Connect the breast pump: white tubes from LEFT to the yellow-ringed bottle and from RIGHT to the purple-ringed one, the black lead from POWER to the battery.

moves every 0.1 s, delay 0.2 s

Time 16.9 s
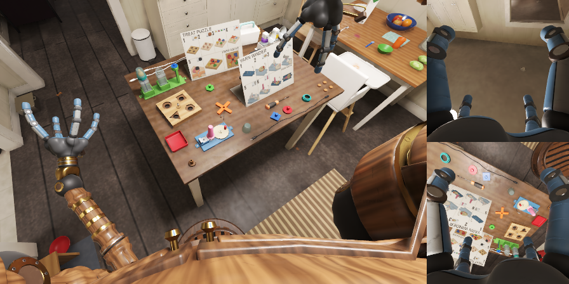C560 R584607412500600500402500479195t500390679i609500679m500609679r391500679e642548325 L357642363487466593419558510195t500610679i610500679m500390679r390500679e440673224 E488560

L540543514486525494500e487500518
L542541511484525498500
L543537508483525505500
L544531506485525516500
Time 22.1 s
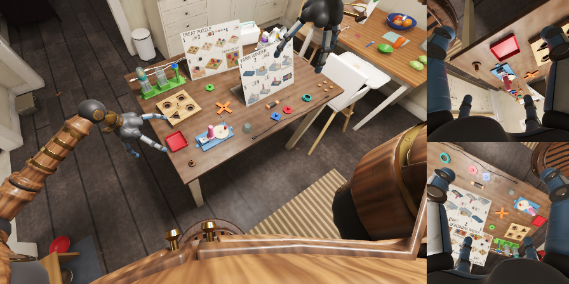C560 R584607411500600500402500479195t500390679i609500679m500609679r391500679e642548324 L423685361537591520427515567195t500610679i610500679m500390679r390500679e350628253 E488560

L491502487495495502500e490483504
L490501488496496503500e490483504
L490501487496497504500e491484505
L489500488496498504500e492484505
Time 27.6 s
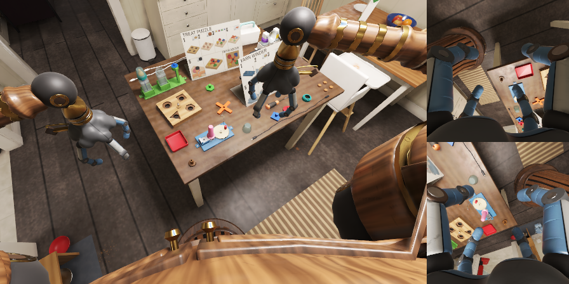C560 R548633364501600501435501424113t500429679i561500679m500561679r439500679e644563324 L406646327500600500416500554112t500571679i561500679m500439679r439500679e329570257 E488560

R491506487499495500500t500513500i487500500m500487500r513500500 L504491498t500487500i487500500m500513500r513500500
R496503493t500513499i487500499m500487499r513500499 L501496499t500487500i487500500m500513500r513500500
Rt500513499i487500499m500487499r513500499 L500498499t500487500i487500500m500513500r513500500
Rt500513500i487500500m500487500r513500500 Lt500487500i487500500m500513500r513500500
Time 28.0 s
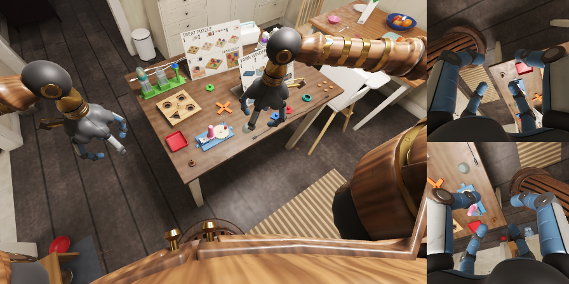C560 R541638355500600500446501416081t500444679i545500679m500545679r455500679e641566327 L409639326500600500416500554081t500555679i545500679m500455679r455500679e329566259 E488560

Rt500511500i489500500m500489500r511500500 Lt500487499i488500499m500512499r512500499
Rt500512500i495500500m500495500r505500500 Lt500487499i493500499m500507499r507500499
Rt500512500i496500500m500496500r504500500 Lt500488500i496500500m500504500r504500500
R500499498t500503499i494500498m500494498r506500498 Lt500493497i486500494m500514494r514500494
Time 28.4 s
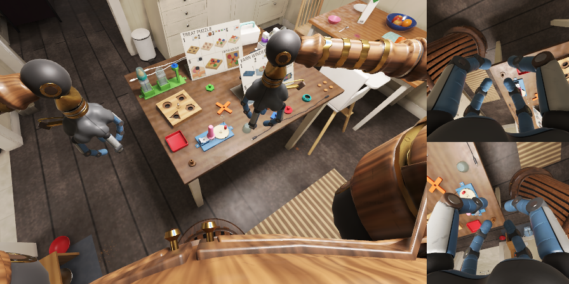C560 R541639354500600500446500416049t500461679i530500679m500530679r470500679e641566327 L409639326500600499416500554048t500538679i530500679m500470679r470500679e329566259 E488560

Rt500512493i477500488m500477488r523500488 Lt500499500i499500500m500501500r501500500
Rt500504500i499500500m500499500r501500500 Lt500497499i497500498m500503498r503500498
Rt500507498i493500497m500493497r507500497 Lt500487495i486500492m500514492r514500492
Rt500513493i484500490m500484490r516500490 Lt500500501i504500502m500496502r496500502
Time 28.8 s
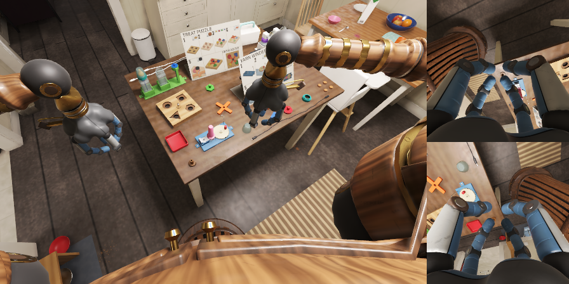C560 R541639354500600500446500416027t500472677i519500676m500519676r481500676e641566327 L409639326500600499416500554027t500527677i520500676m500480676r480500676e329566259 E488560

Rt500498502i508500503m500508503r492500503 Lt500501501i501500501m500499501r499500501
Ri514500507m500514507r486500507 Lt500506503i511500505m500489505r489500505 B500502499
B500506495
Lt500502501i505500502m500495502r495500502 B501511490
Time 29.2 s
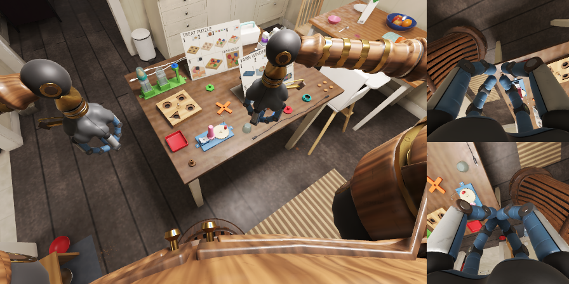C560 R541639354500600500446500416010t500483673i511499672m500512672r489499672e641566327 L409639326500600499416500554024t500524677i520500676m500480676r480500676e329566259 E488560

B502517486
B503523481
B503529476
B504534472
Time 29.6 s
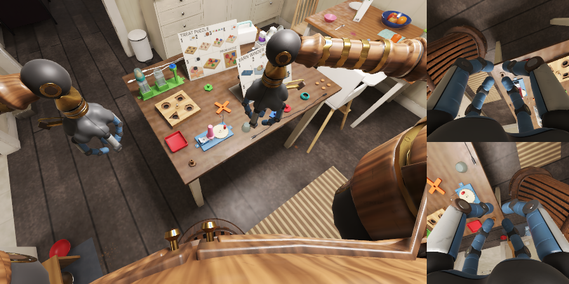C560 R540639354500600500446500416031t500474679i525500679m500525679r475500679e640566326 L408639326500600499416500554031t500526678i525500678m500475678r475500678e327566260 E488560

B505539468
B505544464
B506548460
R499499498 B507551456
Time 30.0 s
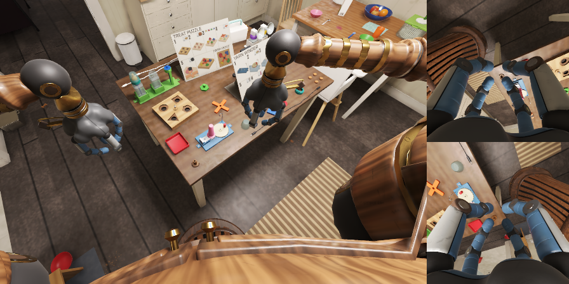C560 R540639354500600500446500416031t500474679i525500679m500525679r475500679e641566327 L409639326500600499416500554031t500526678i525500678m500475678r475500678e329566259 E488560

B508555454
B508558452
B508560449
B509562447
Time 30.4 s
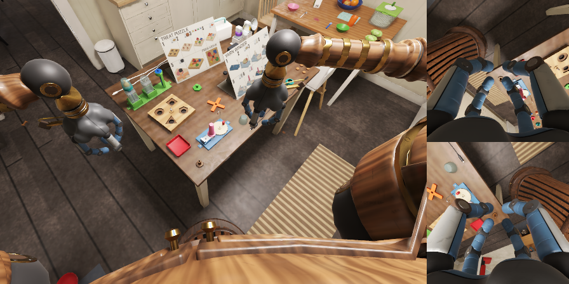C560 R541639354500600500446500416031t500474679i525500679m500525679r475500679e641566327 L409639326500600499416500554031t500526678i525500678m500475678r475500679e329566259 E488560

B509564446
B509565445
B509565445
R500499499 B509565445
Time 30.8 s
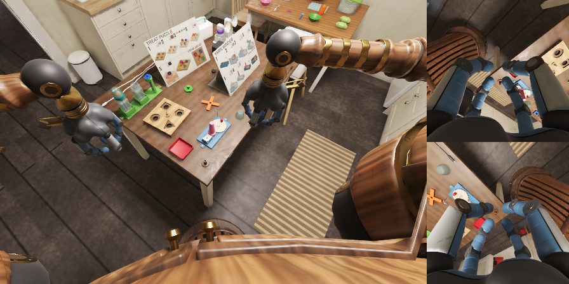C560 R541639354500600500446500416031t500474679i525500679m500525679r475500679e641566327 L409639326500600499416500554031t500526678i525500678m500475678r475500679e329566259 E488560

B509564446
B509563447
B509562449
B509559450
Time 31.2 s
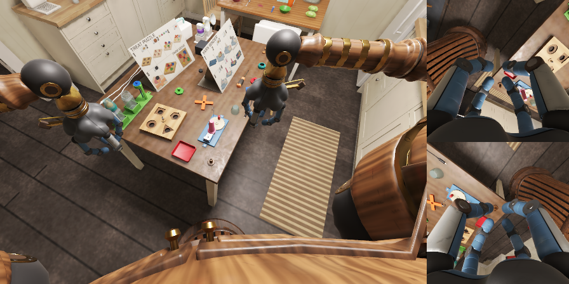C560 R541638354500600500446500416031t500474679i525500679m500525679r475500679e642566327 L409639326500600499416500554031t500526678i525500678m500475678r475500679e330566259 E488560

B508556452
B507553455
B506550459
B506545462
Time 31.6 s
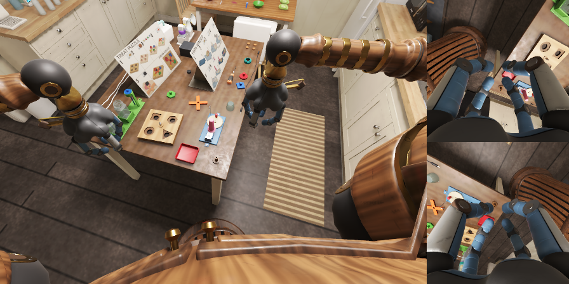C560 R541638354500600500446500416031t500474679i525500679m500525679r475500679e642566327 L409639326500600499416500554031t500526678i525500678m500475678r475500679e330566259 E488560

B505541465
B504536470
B503531474
B503525478
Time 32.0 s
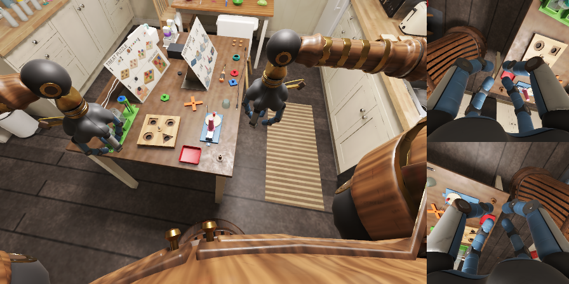C560 R541638354500600500446500416031t500474679i525500679m500525679r475500679e642566327 L409639326500600499416500554031t500526678i525500679m500475678r475500679e330566259 E488560

B502520483
B502514489
B501508493
B500504497
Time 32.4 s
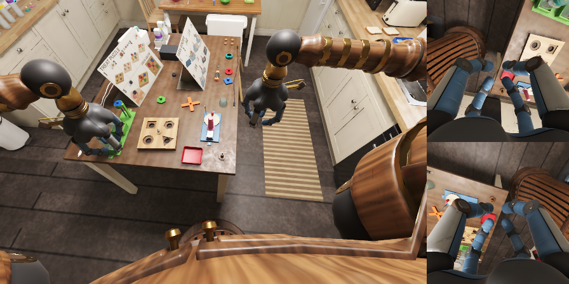C560 R541638354500600500446500416031t500474679i525500679m500525679r475500679e642566327 L409639326500600499416500554031t500526678i525500678m500475678r475500679e330566259 E488560

B500504498
B500507497
B500512495
B500518493
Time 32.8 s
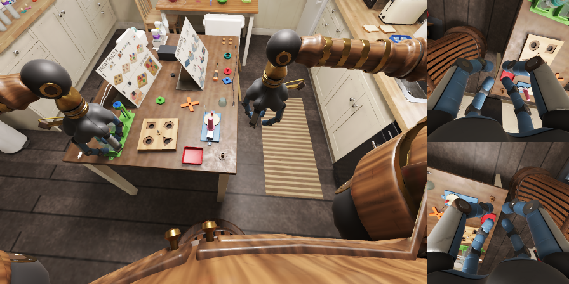C560 R541639354500600500446500416031t500474679i525500679m500525679r475500679e641566327 L409639326500600499416500554031t500526678i525500678m500475678r475500679e329566259 E488560

B500523491
B500527489
B501531487
B501535485
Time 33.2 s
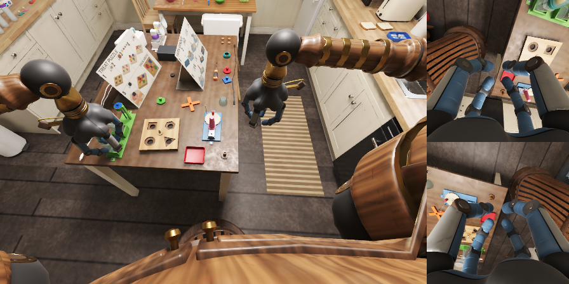C560 R540639354500600500446500416031t500474679i525500679m500525679r475500679e640566327 L408639326500600499416500554031t500526678i525500678m500475678r475500679e328566258 E488560

B500539484
B500543482
B501547480
B501550479
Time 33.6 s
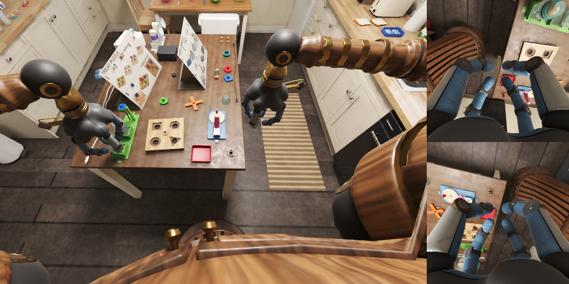C560 R541639354500600500446500416031t500474679i525500679m500525679r475500679e641566327 L409639326500600499416500554031t500526678i525500678m500475678r475500679e329566259 E488560

B501553478
B501556477
B502558475
B502560474
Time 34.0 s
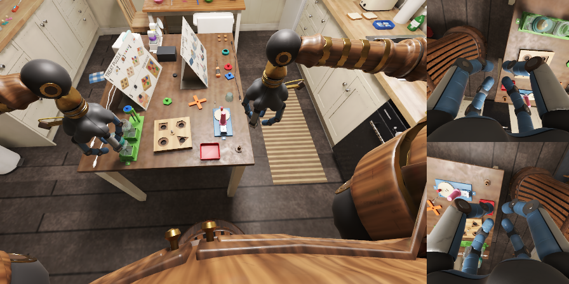C560 R541639354500600500446500416031t500474679i525500679m500525679r475500679e641566327 L409639326500600499416500554031t500526678i525500679m500475678r475500679e329566259 E488560

B501562474
B501564474
B502565473
B502566472
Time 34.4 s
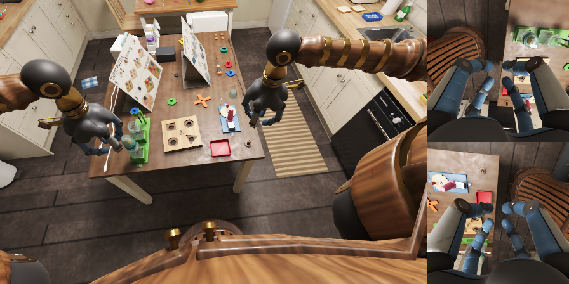C560 R541639354500600500446500416031t500474679i525500679m500525679r475500679e641566327 L409639326500600499416500554031t500526678i525500678m500475678r475500679e329566259 E488560

B502567472
B502567472
B501566472
B501565473
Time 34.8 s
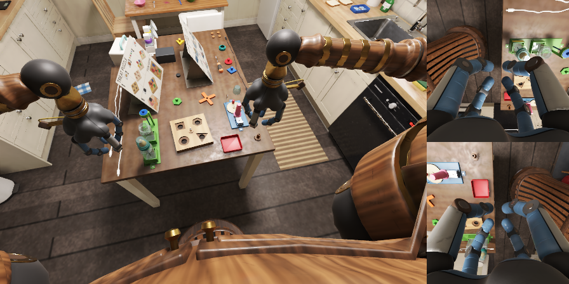C560 R541639354500600500446500416031t500474679i525500679m500525679r475500679e641566327 L409639326500600499416500554031t500526678i525500678m500475678r475500679e329566259 E488560

B502565473
B502564473
B501562474
B501560475
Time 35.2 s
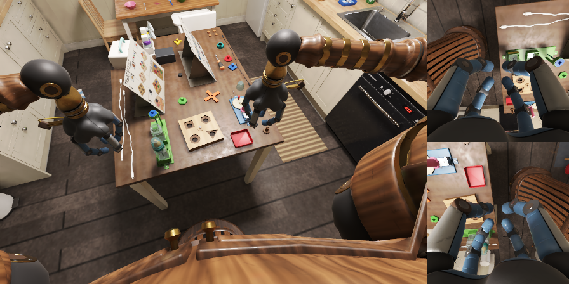C560 R541638354500600500446500416031t500474679i525500679m500525679r475500679e641566327 L409639326500600500416500554031t500526678i525500679m500475678r475500679e329566259 E488560

B502557476
B502555477
B501552478
B500549479
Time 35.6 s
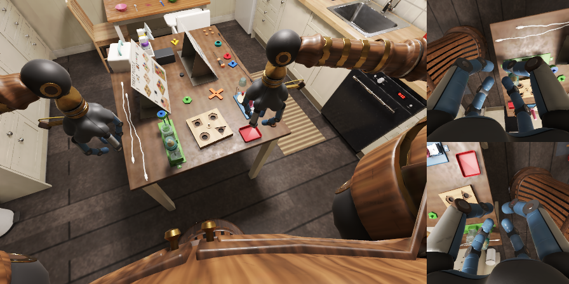C560 R541638354500600500446500416031t500474679i525500679m500525679r475500679e642566327 L409639326500600500416500554031t500526678i525500678m500475678r475500679e330566259 E488560

B501545481
B501542483
B500538484
B500534486
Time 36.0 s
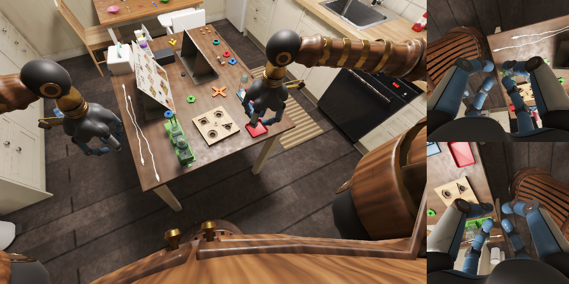C560 R541638354500600500446500416031t500474679i525500679m500525679r475500679e642566327 L409639326500600499416500554031t500526678i525500678m500475678r475500679e330566259 E488560

B501529488
B500525489
B500521491
B500516493
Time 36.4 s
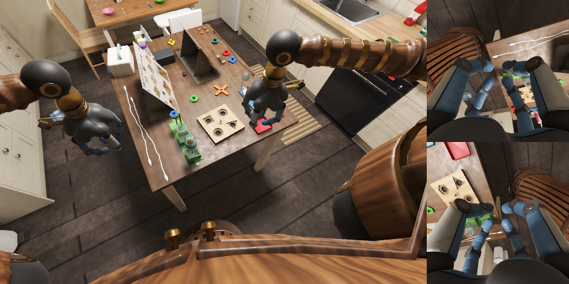C560 R541638354500600500446500416031t500474679i525500679m500525679r475500679e642566327 L409639326500600500416500554031t500526678i525500679m500475678r475500679e330566259 E488560

B500511495
B500506497
B500503499
B500504497
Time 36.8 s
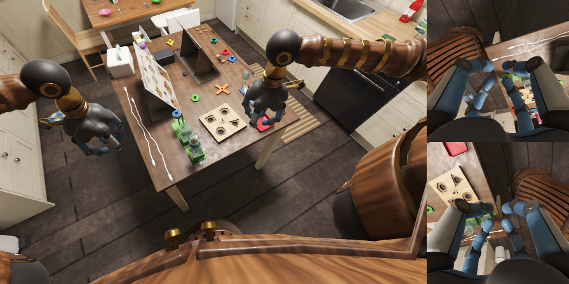C560 R541638354500600500446500416031t500474679i525500679m500525679r475500679e642566327 L409639326500600499416500554031t500526678i525500679m500475678r475500679e330566259 E488560

B499510491
B499516486
B498522481
B498528477
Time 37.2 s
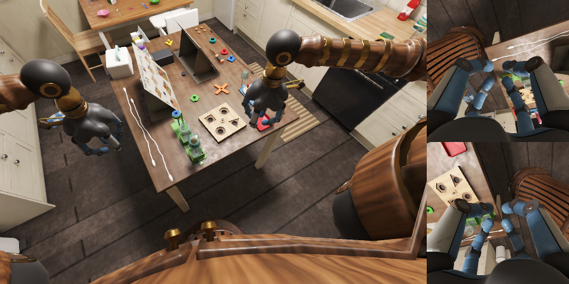C560 R540639354500600500446500416031t500474679i525500679m500525679r475500679e640566327 L408639326500600499416500554031t500526678i525500679m500475678r475500679e328566258 E488560

B498534472
B498538467
B497543463
B497547460
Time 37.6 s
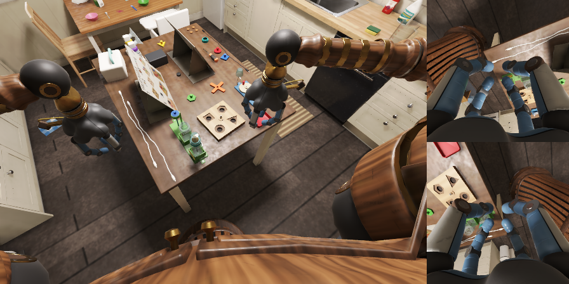C560 R540638354500600500446500416031t500474679i525500679m500525679r475500679e641566327 L408639326500600499416500554031t500526678i525500679m500475678r475500679e329566258 E488560

B498551456
B498555453
B497558450
B497560448
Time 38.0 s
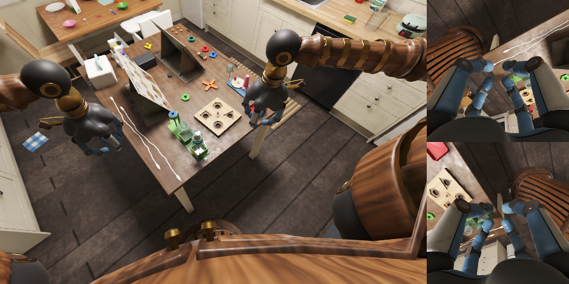C560 R540639354500600500446500416031t500474679i525500679m500525679r475500679e641566327 L409639326500600499416500554031t500526678i525500679m500475678r475500679e329566259 E488560

B497563447
B497564446
B498565444
B498565444
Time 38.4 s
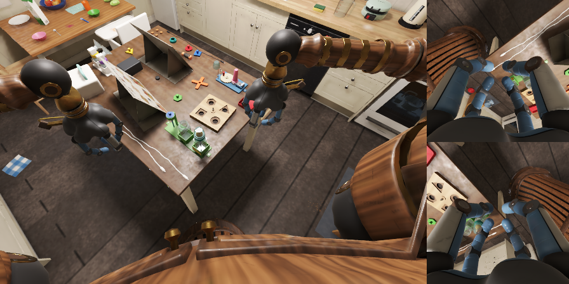C560 R541639354500600500446500416031t500474679i525500679m500525679r475500679e641566327 L409639326500600499416500554031t500526678i525500679m500475678r475500679e329566259 E488560

B497565444
B497564445
B498563446
B498561448
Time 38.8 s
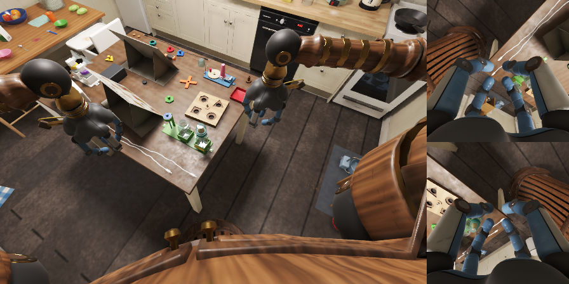C560 R541639354500600500446500416031t500474679i525500679m500525679r475500679e641566327 L409639326500600499416500554031t500526678i525500679m500475678r475500679e329566259 E488560

B497559449
B497556452
B498553455
B498549458
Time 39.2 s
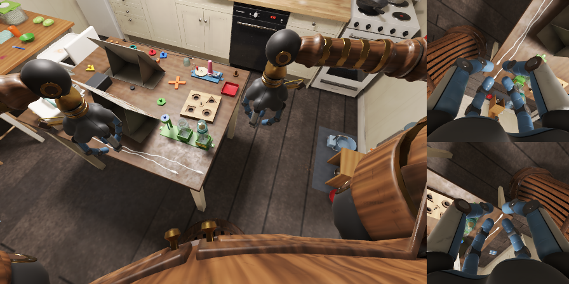C560 R541639354500600500446500416031t500474679i525500679m500525679r475500679e642566327 L409639326500600499416500554031t500526678i525500679m500475678r475500679e330566259 E488560

B497545462
B497540466
B498535470
B498529474
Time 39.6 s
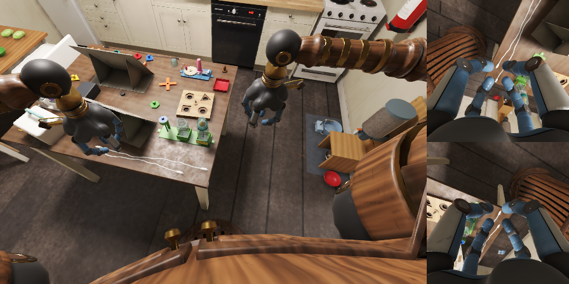C560 R541638354500600500446500416031t500474679i525500679m500525679r475500679e642566327 L409639326500600499416500554031t500526678i525500679m500475678r475500679e330566259 E488560

B498524479
B499518484
B499512489
L502499499 B499507495
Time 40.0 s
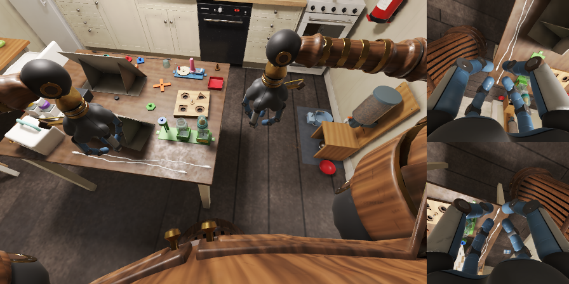C560 R541638354500600500446500416031t500474679i525500679m500525679r475500679e642566326 L409639326500600499416500554031t500526678i525500679m500475678r475500679e329566260 E488560

B500504498
B501506498
B501512495
B502519493
